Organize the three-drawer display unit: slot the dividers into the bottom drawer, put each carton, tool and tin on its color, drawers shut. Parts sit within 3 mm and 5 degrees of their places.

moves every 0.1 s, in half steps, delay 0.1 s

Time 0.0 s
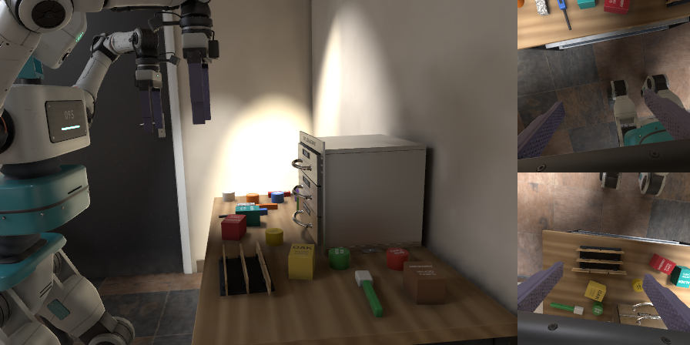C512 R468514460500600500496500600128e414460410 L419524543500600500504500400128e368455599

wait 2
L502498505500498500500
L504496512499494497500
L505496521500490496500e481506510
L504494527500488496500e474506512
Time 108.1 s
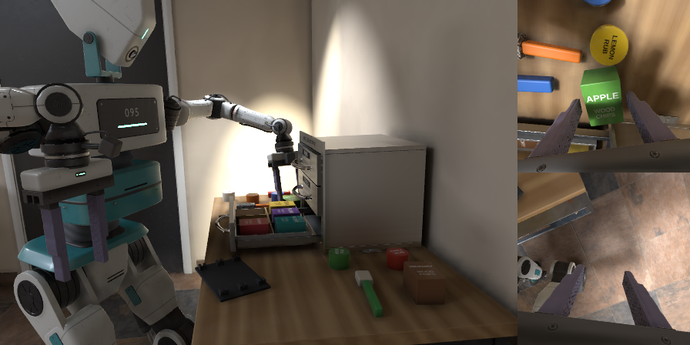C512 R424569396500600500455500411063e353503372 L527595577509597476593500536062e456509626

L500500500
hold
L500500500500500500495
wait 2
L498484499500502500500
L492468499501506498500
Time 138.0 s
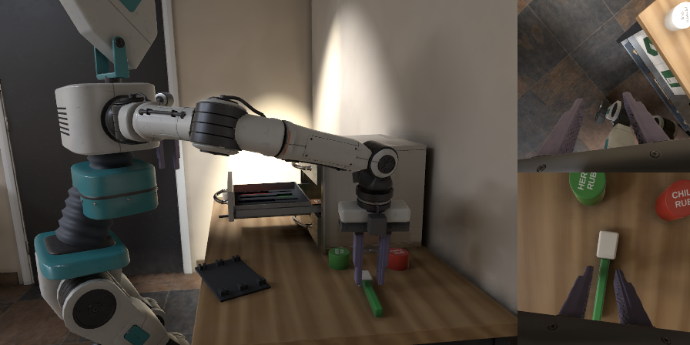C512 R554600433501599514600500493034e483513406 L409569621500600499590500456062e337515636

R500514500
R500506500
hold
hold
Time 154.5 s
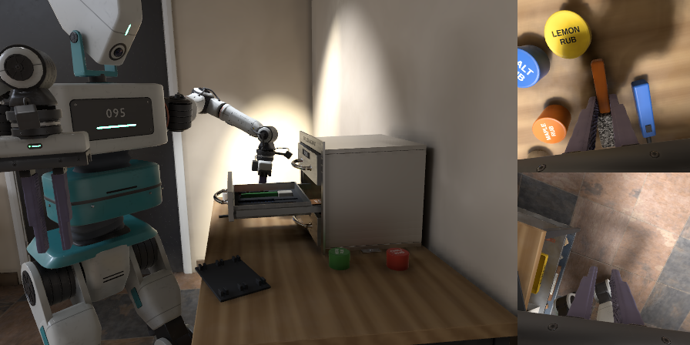C512 R419556389501600500404500473022e345502378 L498602591486599500503500400017e445503618

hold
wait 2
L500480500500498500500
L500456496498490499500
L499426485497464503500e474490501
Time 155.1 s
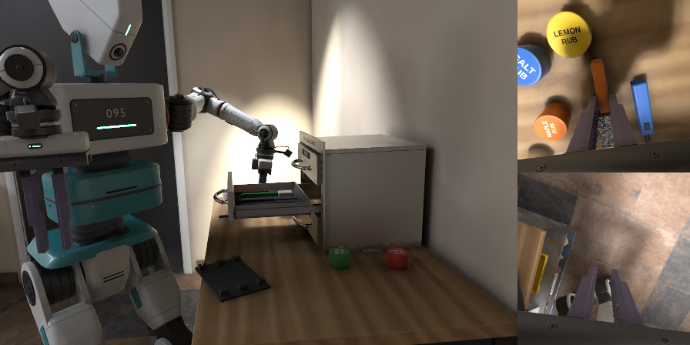C512 R419556389501600500404500473022e345502378 L498599591486599499505500400017e445503618

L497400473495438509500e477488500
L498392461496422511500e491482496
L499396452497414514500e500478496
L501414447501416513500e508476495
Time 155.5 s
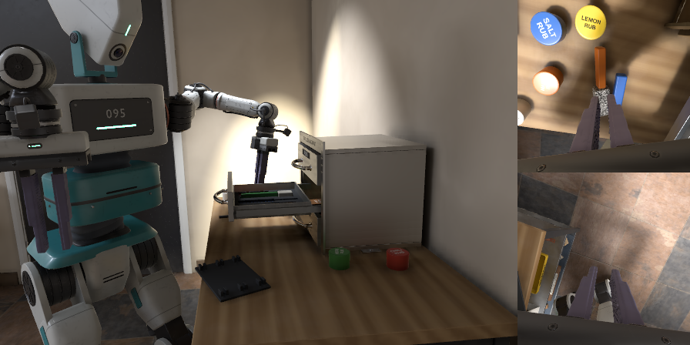C512 R419556389501600499404500473022e345502378 L498578584484598490550499414007e440499618

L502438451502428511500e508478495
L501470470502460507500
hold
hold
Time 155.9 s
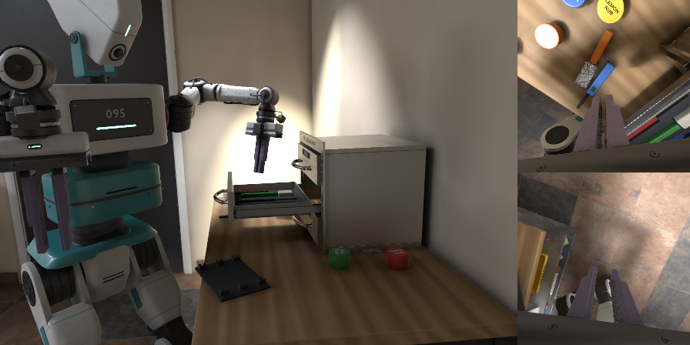C512 R419556389501600500404500473022e345502378 L498567576483597484581505441007e441495617

hold
L502522507501516496523
L504548519500534494500
L508574529501552492500
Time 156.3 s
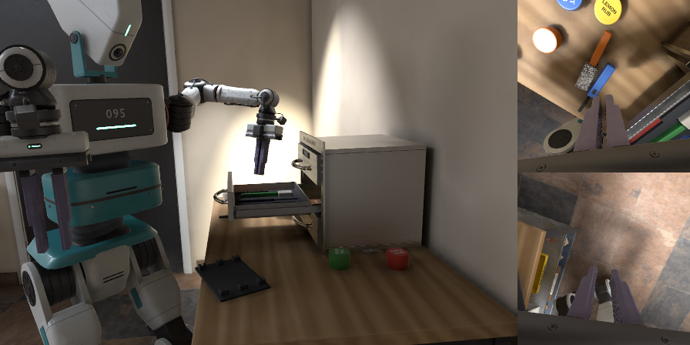C512 R419556389501600500404501473022e345502378 L498571577483598486576504435007e441495617

L511590534502564488500
L509586531502562490500
L506570528501550492500e510516502
L505550521502536494500e506514502
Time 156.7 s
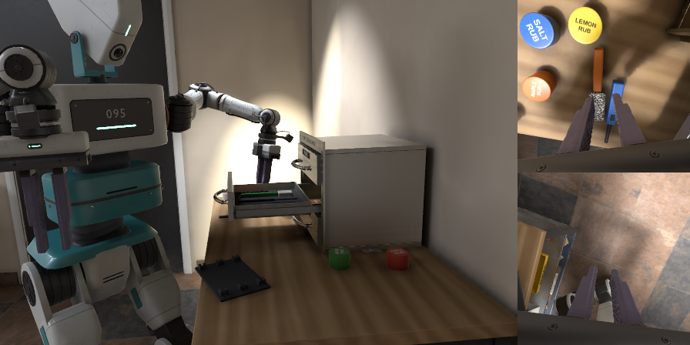C512 R419556389501600500404501473022e345502378 L500588584485599493541500409030e444499618

L504530512501524496500
L502514505501512498500
hold
hold
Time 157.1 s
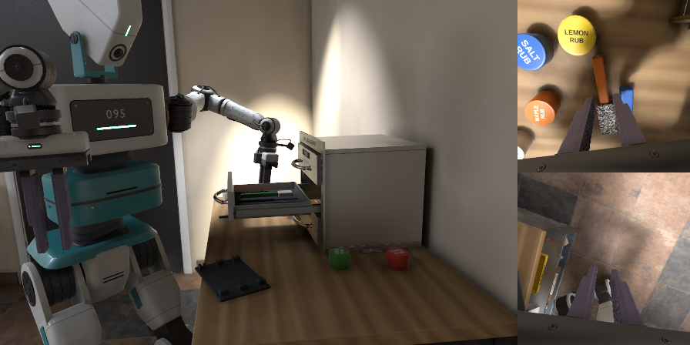C512 R419556389501600500404500473022e345502378 L501594586486599496527500404030e445501618

hold
L500516500
L500532500
L502534501
L502528501501500498479
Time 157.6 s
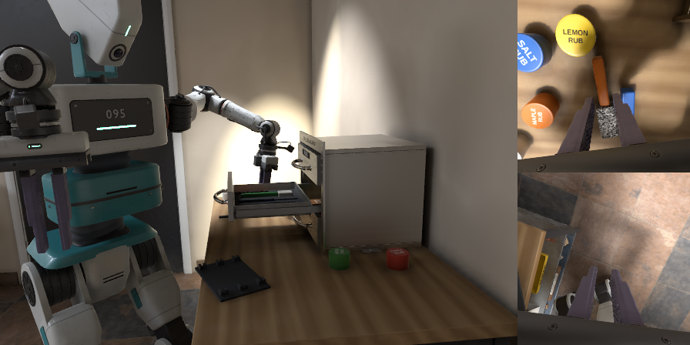C512 R419556389501600500404500473022e345502378 L500598586486599496527500404030e447501618

L500518500
hold
L500502500
hold
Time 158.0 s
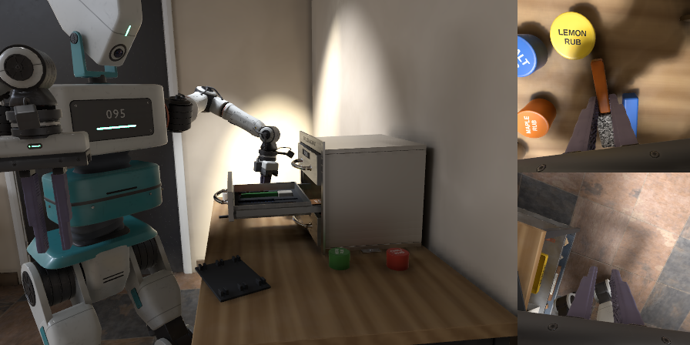C512 R419556389501600500404500473022e345502378 L501602586487599496527500404017e448502618

hold
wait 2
L500484500500498500500
L501464498499494502500e484498502
L498446495499482504500e482498502
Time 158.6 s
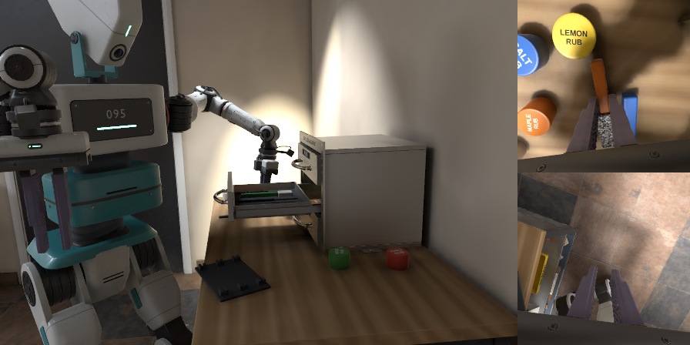C512 R419556389501600500404500473022e345502378 L501600586487599496528500404017e448501618

L497432492496466505500
L496408483494446510500
L497392473493428512500
L499398463497422514500e488482498
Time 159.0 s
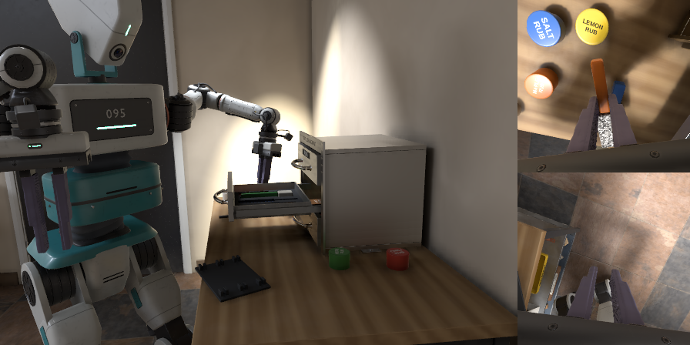C512 R419556389501600499404500473022e345502378 L500582584485598488557499418017e443499618

L498416454501424515500
L501436447503426514500
L502452439506424511500
L503466424511420511500
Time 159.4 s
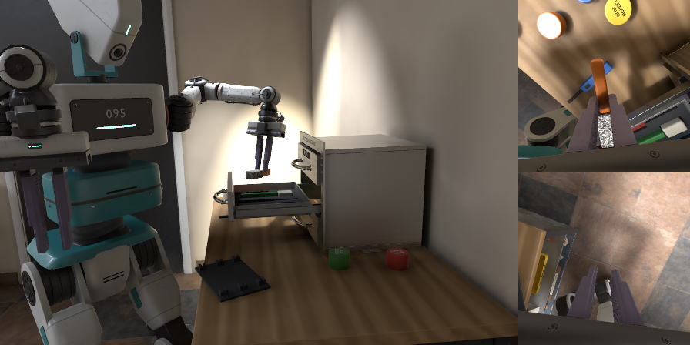C512 R419556389501600499404500473022e345502378 L500565573484597481592507462017e442494617

L505476414514414509500
L507488409514412508500
L506496406516414504500e551472483
L506502406515416501500
